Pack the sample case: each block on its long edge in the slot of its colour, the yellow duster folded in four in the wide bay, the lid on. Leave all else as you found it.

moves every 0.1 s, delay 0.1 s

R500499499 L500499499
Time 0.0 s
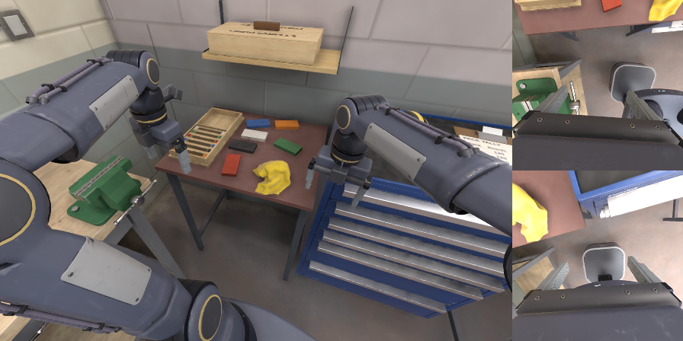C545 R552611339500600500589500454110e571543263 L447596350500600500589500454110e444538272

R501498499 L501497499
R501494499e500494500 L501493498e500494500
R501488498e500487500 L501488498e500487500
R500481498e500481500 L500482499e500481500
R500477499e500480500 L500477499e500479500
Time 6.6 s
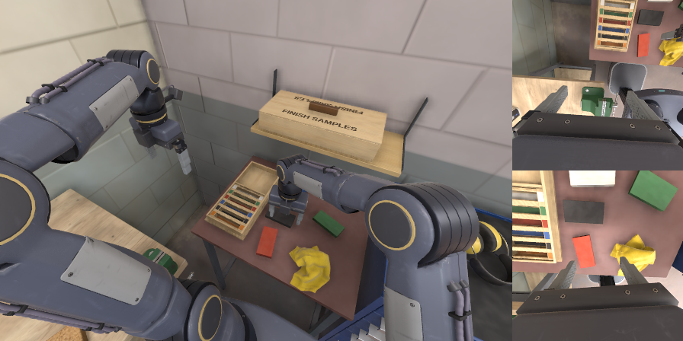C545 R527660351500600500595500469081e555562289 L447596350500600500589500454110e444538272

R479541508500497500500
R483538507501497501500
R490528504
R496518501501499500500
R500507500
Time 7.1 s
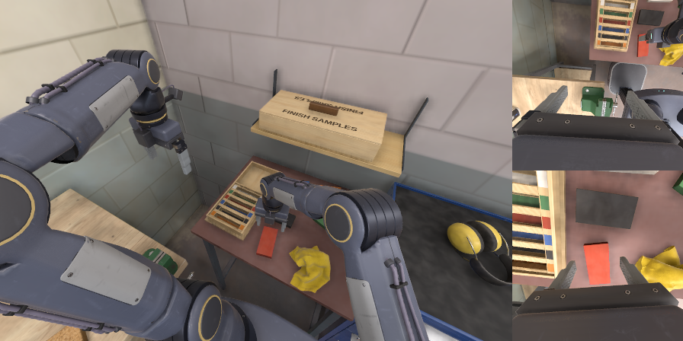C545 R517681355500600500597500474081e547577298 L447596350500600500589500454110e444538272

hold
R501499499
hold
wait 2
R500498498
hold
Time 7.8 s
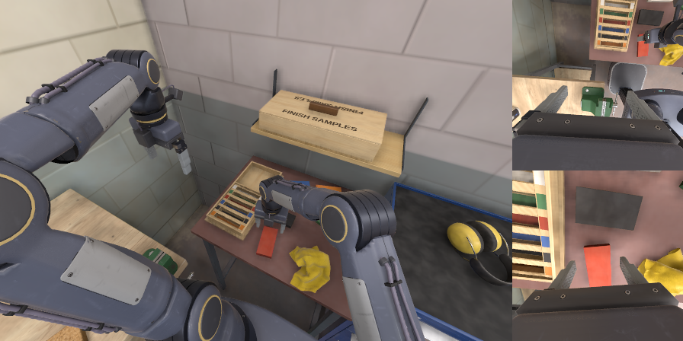C545 R517683355500600500597500475081e546578299 L447596350500600500589500454110e444538272

R501498498
hold
hold
hold
R500503499 L503502498499500499460
R500508499 L505506499498500497460
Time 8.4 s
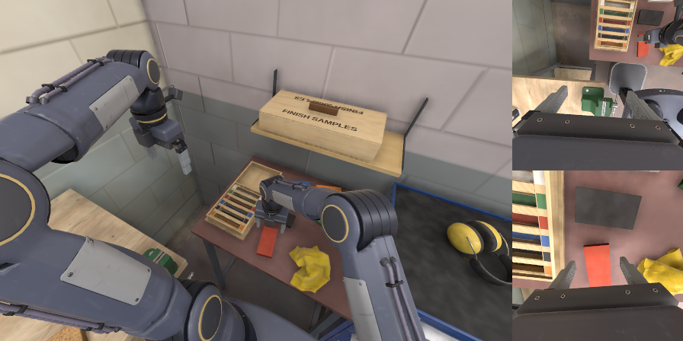C545 R517683355500600500597500474081e546578299 L447596350500600500589500454110e444538272

R501516500 L507509500497501496460
R501521500 L509511499497501495500
R501521499 L513515499496501492460
R501517499500500500460 L516520499494501490460
R500513499500500501460 L518522500493502490465
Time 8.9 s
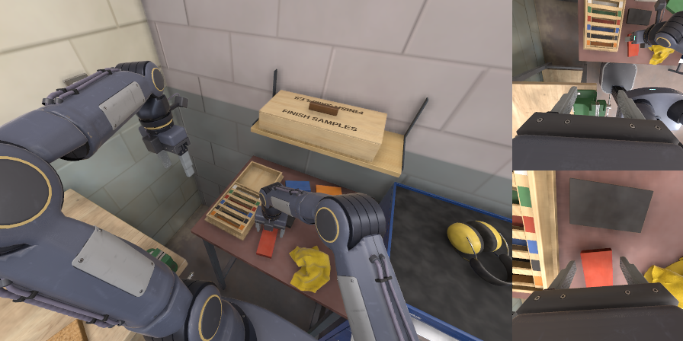C545 R517692355500600500597500475081e545583301 L452603351511599493587487453068e445538276

R500509499500500501460 L519523500493502489500
R501504499 L518522500493501489500
L517522500493501489500
R500500499500500500460 L518522500493502489500
R499500499500500500460 L518522500493502488500
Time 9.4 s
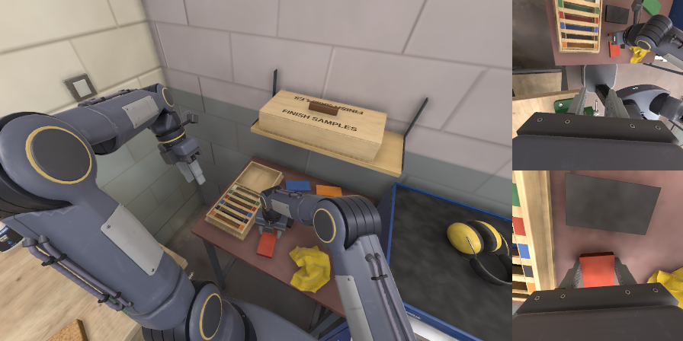C545 R517696355500600500597500474057e545586302 L462616352530593480581464453040e447539287

R500500499500500500490 L517521500493502488500
R500499498500500500490 L517521500493502489500
R500494498500500500490 L517521500493501489500
R500486499 L518520500493501489500
R499473499501501501500 L517520500493502489500
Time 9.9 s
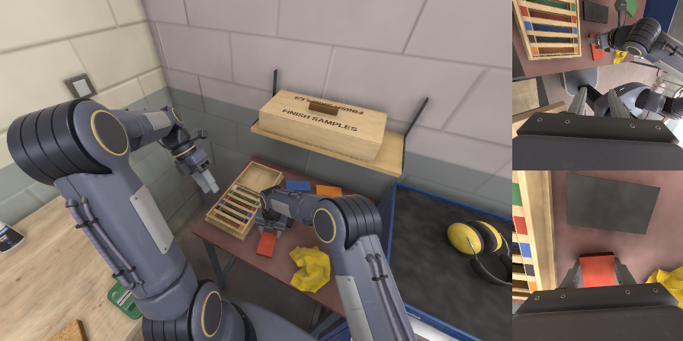C545 R517695355500600500597500474056e545586302 L470627353546583468570444457040e449542302

R498462498502503503500 L518521500493502489500
R494458498503506507500 L517521500493501489500
R490462498505510510500 L517520500493501489500
R489467498506512512500 L517521501493502489500
R489472498506512512500 L517520501493502489500
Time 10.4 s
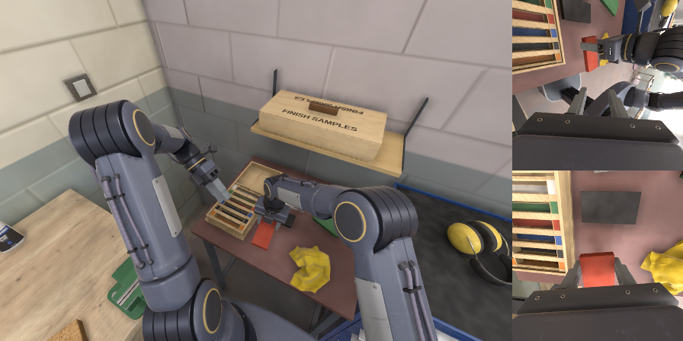C545 R514676355489599507592513464056e550573296 L480639354562564455554423465040e449551318

R489475498506512513500 L516520501493501489500
R489476498506512513500 L515519501494501490500
R490478498506511511500 L513515500495501492500
R492480499505509510500 L510511499496501494500
R494485499504506507500 L507509499497501495500
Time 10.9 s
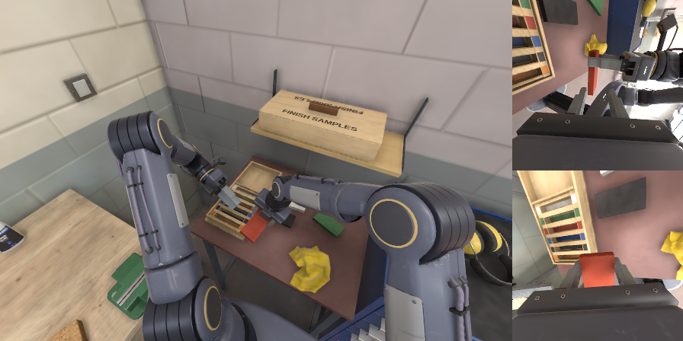C545 R508663354470593521577536448056e557562288 L488649355571547447538412473040e449563332

R496491499502504504500 L506506500498500497500
R498495498501502502500 L503503500499500498500
hold
hold
L501499498
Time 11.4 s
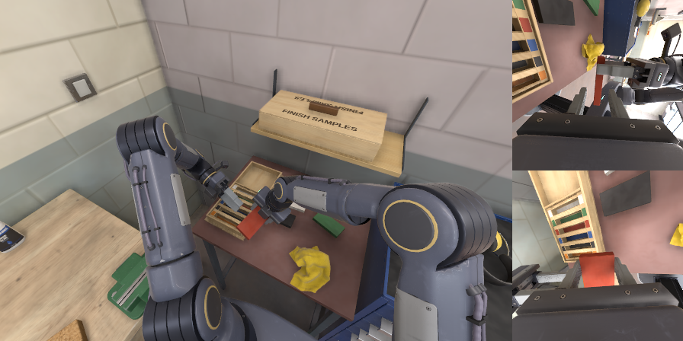C545 R506660354466591526572542446056e559559286 L489652356572542445533409475040e449568336

L502500497
L505502495
L510504491
L517508485
L521510482501500500460
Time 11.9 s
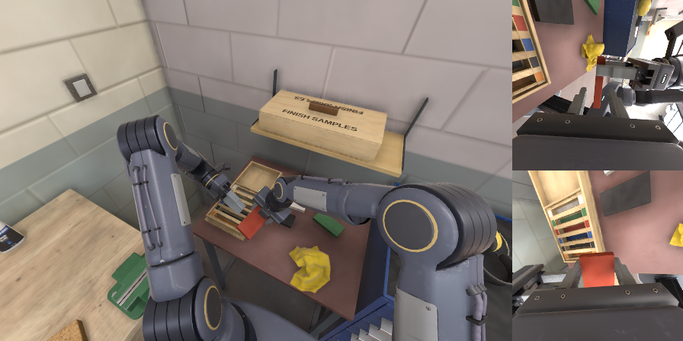C545 R507660354466591525573542446056e559559286 L492653353573542445533409475040e449568336

L518509484
L513507488
L507503493
R500499499500500500522
hold
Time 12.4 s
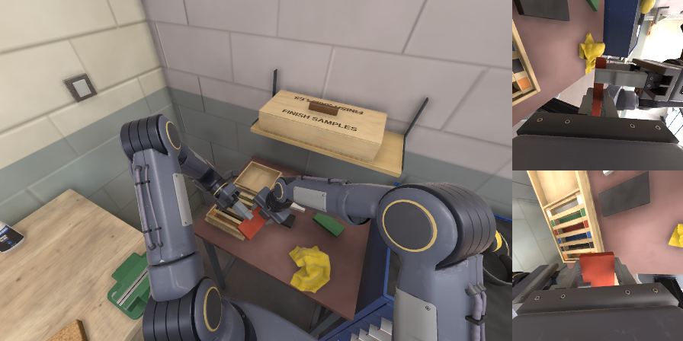C545 R507660354467591525573542446056e559559286 L499657348573542446533409474016e451567336

hold
hold
hold
R502494497
R505488495500501501500
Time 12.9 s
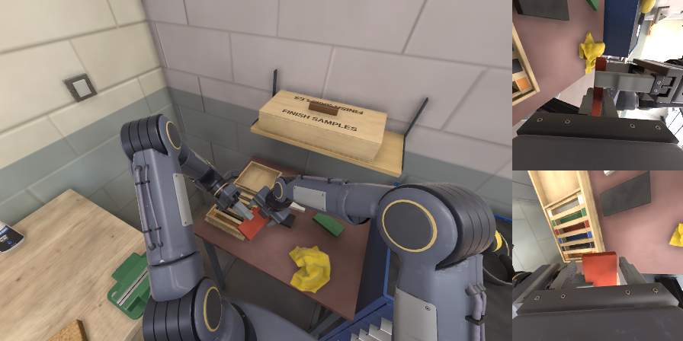C545 R506660354466591525573542446078e559559286 L499657348572542446534409474016e451567336

R510479494499503501500
R515476493498505501503
R517485498496510502500 L500500501502502501500
R516500504494515503500 L499500503504504501500
R514510508493517504500 L497500507507507501500
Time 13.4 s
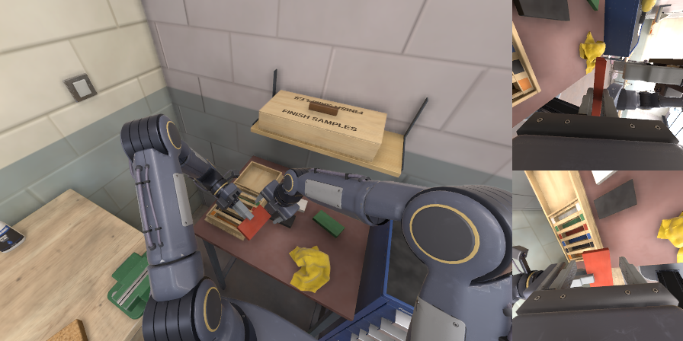C545 R513652353467591525565541436079e563554281 L499657348571544445534410472016e451567336

R513513508493517503500 L496501509509510502500
R513513507493516503500 L496501511511512503500
R512513507493517504500 L495501512513513503500
R513513507493517504500 L494501513514514503500
R512512508494517503500 L494501513514514503500
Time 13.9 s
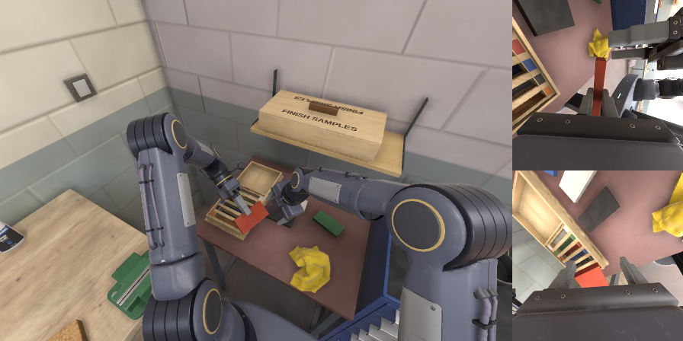C545 R519659358468592523538534414081e562558285 L496658354557558442530419449016e454566336

R512513508494517503500 L495501513514514503500
R511512507494517503500 L495500513514514502500
R512513507493517504500 L495500513514514503500
R512512507493516504500 L495501513513514503500
R513513507493517503500 L495501513513514503500
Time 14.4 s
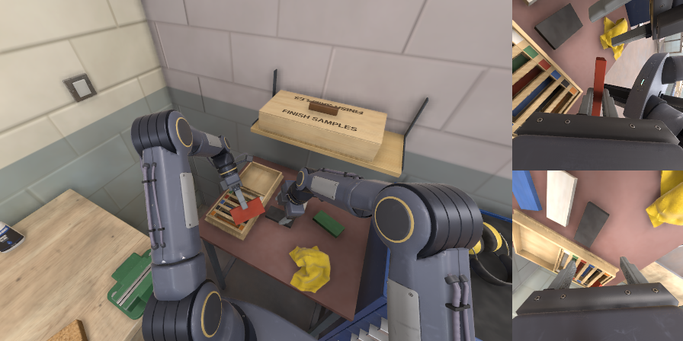C545 R525666363469593520508524403081e560563290 L493659362539575446517436425016e458564335

R512512508493517503500 L495501513513514503500
R511512508494516503500 L494500514514514503500
R512513507494516504500 L495500514514514503500
R512513507493517504500 L495500514514513502500
R513513508493517503500 L495500514513514502500
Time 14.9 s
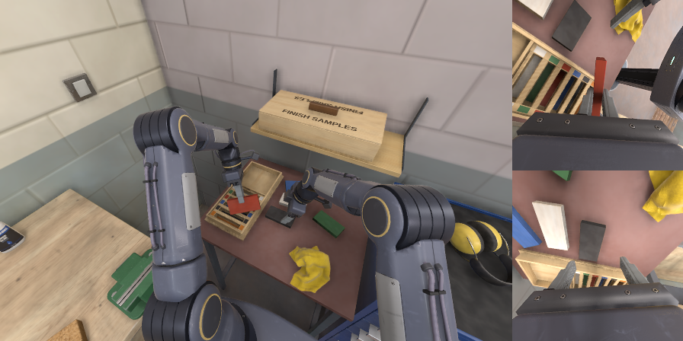C545 R532673368470594517477510403081e560570295 L490660370522588458498457409016e461561334

R511514508494515503500 L495500515513514503500
R510515506495513503500 L495500515514513503500
R507516503497509502500 L495499515514514503500
R503514501499504501500 L495499515514514503500
R501507500500501500500 L495499516514514503500
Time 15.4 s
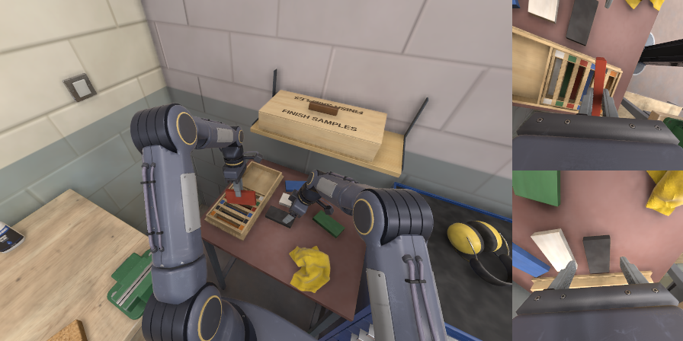C545 R536682371469594515455500411081e560578300 L487660378508597477476480405016e462558331

L496499517514514503500
L496502516512513503500
L497505514511511502500
L498510508507507501500
L499511503504503501500
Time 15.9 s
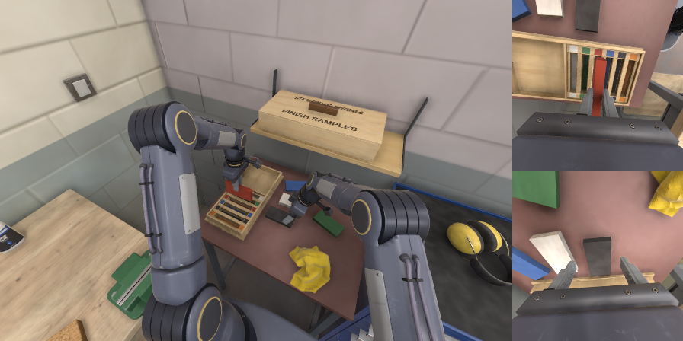C545 R536683372469594515455500411081e560579300 L485662387501600498455498411016e463556329

L499508501
hold
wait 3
L501498498
L501498497
L501498497
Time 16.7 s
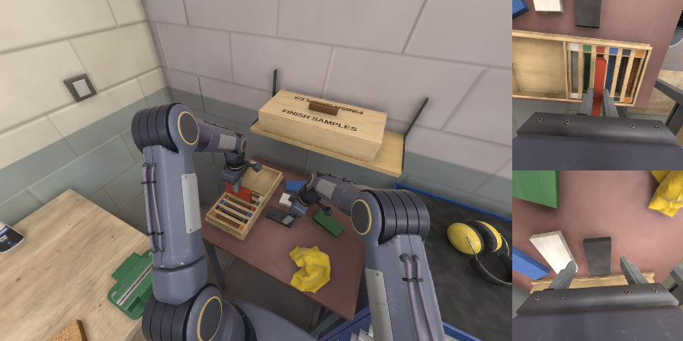C545 R536683372469594515455500411081e560579300 L484665388500600500454500411016e463557330

hold
hold
R500506498500501500500 L500505499
R499513497 L500512499500501499500e505506507
R499521497 L500519499e505509510
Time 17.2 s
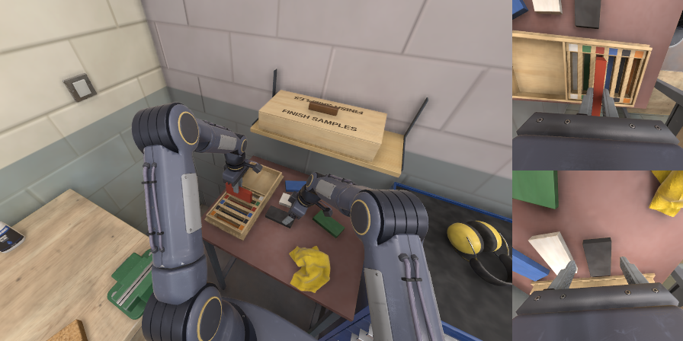C545 R536684372469594516454500411081e560580301 L484666388500600500454500411016e463558330

R499524497500500500460 L501522499500500499500
R500521498500501500460 L501520498
R500514498501500500460 L500514498
R500506499501500500500 L500512498
R500502498 L500512499
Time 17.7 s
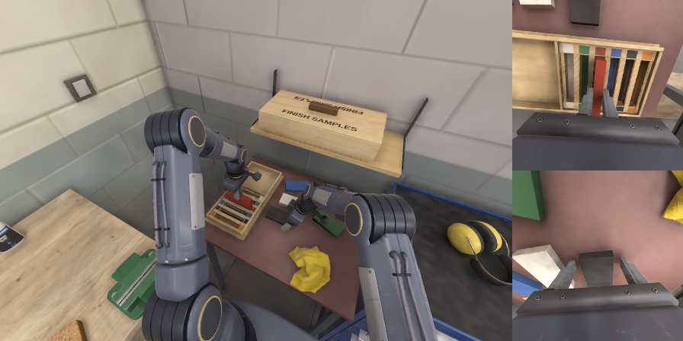C545 R536695371470594516454500411075e560586304 L484677387501600500453500412016e465562335

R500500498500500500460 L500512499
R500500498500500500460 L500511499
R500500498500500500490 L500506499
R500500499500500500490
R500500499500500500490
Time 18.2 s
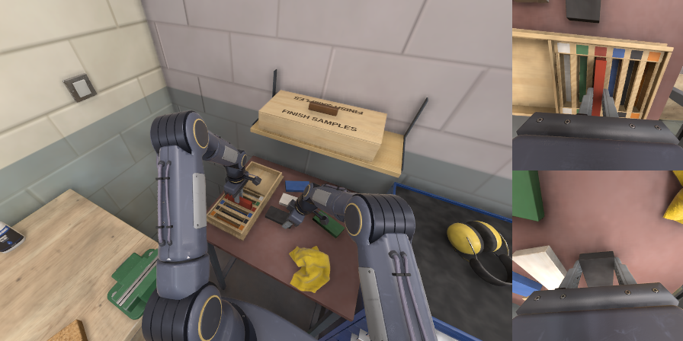C545 R536695371470594516454500411056e560586304 L484682388501600500453500412016e465565338

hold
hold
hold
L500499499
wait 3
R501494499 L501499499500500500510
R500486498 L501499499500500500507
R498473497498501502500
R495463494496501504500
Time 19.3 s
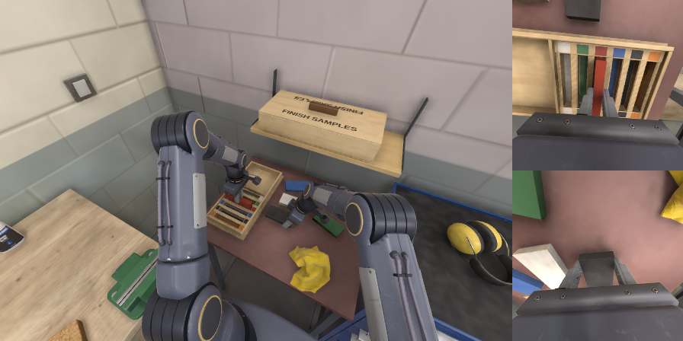C545 R536693371470594516453500411056e560585303 L484682388501600499453500412016e466565338

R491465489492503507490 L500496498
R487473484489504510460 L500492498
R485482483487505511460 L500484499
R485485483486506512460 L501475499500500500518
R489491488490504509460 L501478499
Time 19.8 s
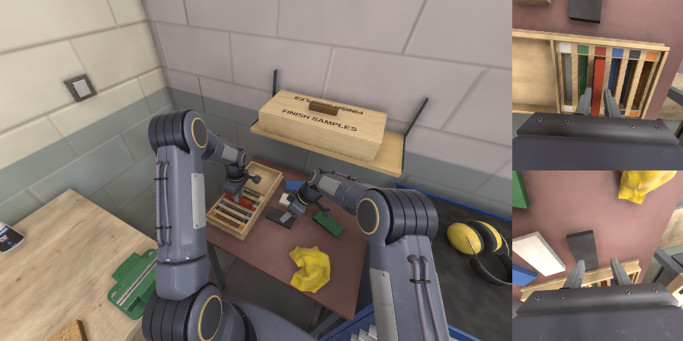C545 R531678366460591505450483415047e562578300 L484680387501600500453500412023e465564336

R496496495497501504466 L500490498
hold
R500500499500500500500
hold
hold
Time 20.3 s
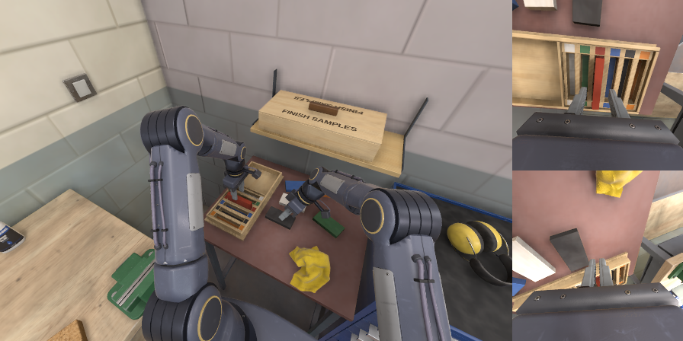C545 R528676362451587497449469420006e564579300 L484674387501600500453500412041e464561334

R502499500501500499540
R504500501503499498540
R506501504506498495540
R509503506508498493540
R511503508510498491540
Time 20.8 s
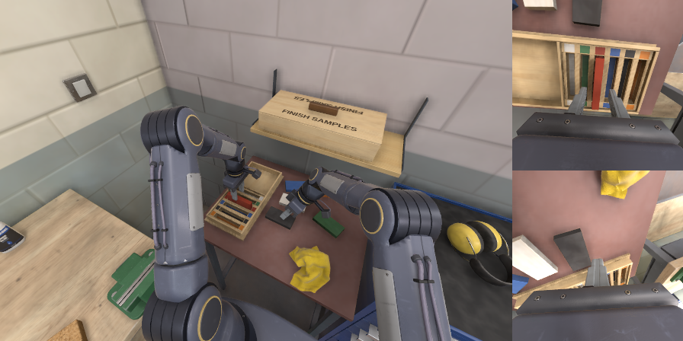C545 R528676363453588499449472419000e563578300 L484674387501600499453500412041e464561334

R513505509511497490540
R512507509510497491540
R511509507509497492537
R506510504506498495500
R503510501
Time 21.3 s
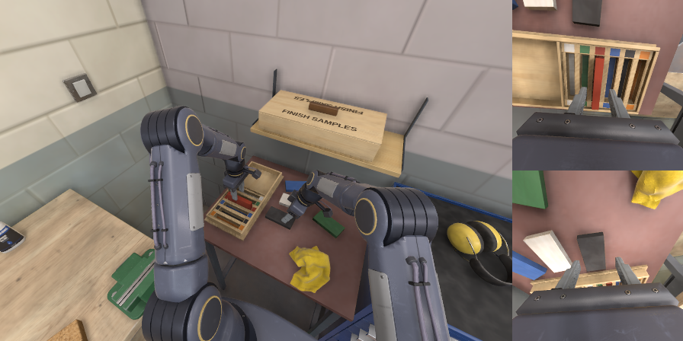C545 R535680369468594515451497413072e560576298 L484674387501600499453500412041e464561334

hold
R501501499
hold
hold
R500506499500500499500 L501498498
R501514499 L502497497501501500500
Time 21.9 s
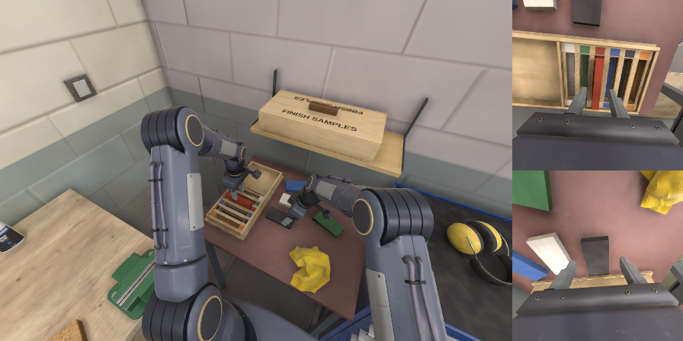C545 R535682369470594517451500413080e559577299 L484674387501600499453500412041e464561334

R501521499 L502496496
R501524499501500500460 L502496496501501499500
R500521499501500500460 L502495496501501499500
R500515499500500500460 L502495495501502499500
R500507499500500500460 L504494493501502499500
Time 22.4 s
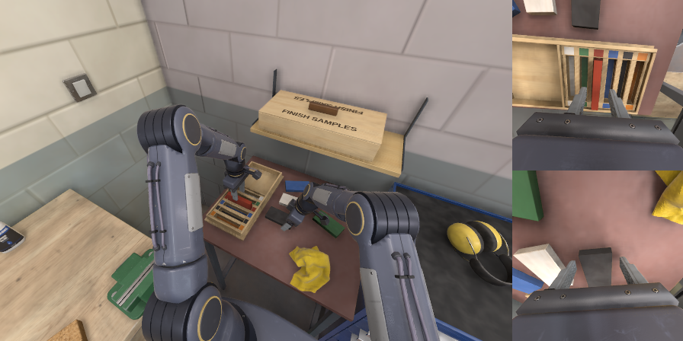C545 R535693369471594517451500413076e559584302 L485672386502600501452502412041e464559332

R500502499500500500460 L505493492502502499500
R500500499500500500490 L506491491502503498500
R500500499500500500490 L506490490502504498500
R500500498500500500490 L506489489503504498500
R501499498 L507488489503504498500
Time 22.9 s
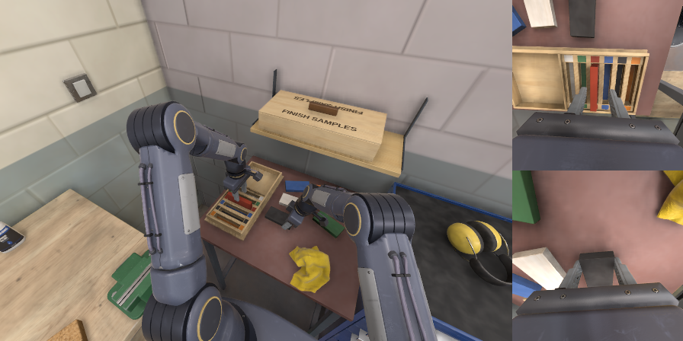C545 R535695370471594516451500413056e559585303 L488669383505600504447506415041e462556328

R501494498 L507488488503504497500
R500486499 L507488487503505497500
R498473498499501502500 L507487487503505498500
R496464496497502504500 L508487487503505498500
R493465494492503508500 L508488487503504498500
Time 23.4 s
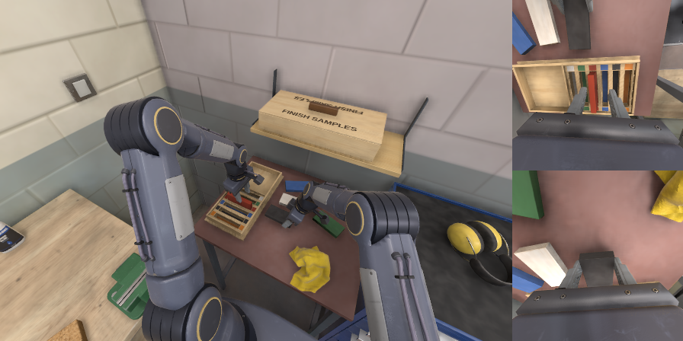C545 R535691369470594516451500413056e559582302 L491663377509599508442512420041e459550321

R490473491488504510500 L507488488503504497500
R489480490487505512500 L507487488503505497500
R488485490487505512500 L507488488503505498500
R489488490487505512500 L508488487503505498500
R489489491487505512500 L508487487503504498500
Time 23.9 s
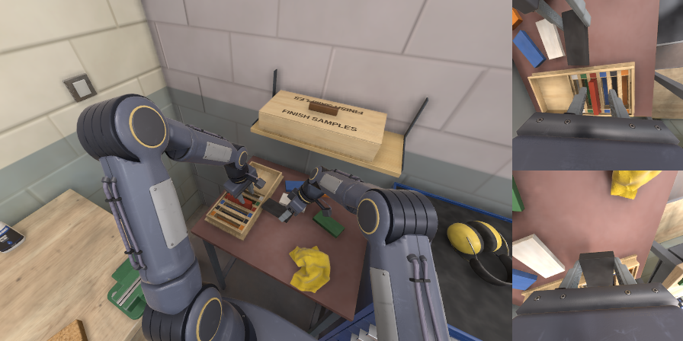C545 R530676365455589500447473420056e563579301 L495657371515598513435520426041e456546314

R489489491487505512500 L508487487503504497500
R488489491487505513500 L508487487503505497500
R488489491487505512500 L507488488503505498500
R489489491487505512500 L507488488502504498500
R489488491487505512500 L507489488502504498500
